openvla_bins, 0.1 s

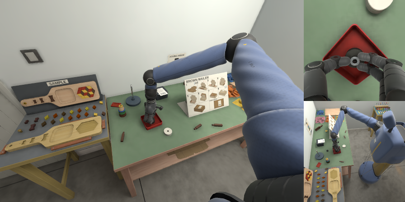R -5 141 892, 0 77 63, -41 58 -71, 17, tips 0 -22 158, 15 18 160, -15 18 160. Base. Head -17 39. Camera 699, 0 -77 -63

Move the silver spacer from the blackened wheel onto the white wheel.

128 128 128 128 128 128 2 128 128 128 128 127 127 128 128 128 128 128 128 128 128
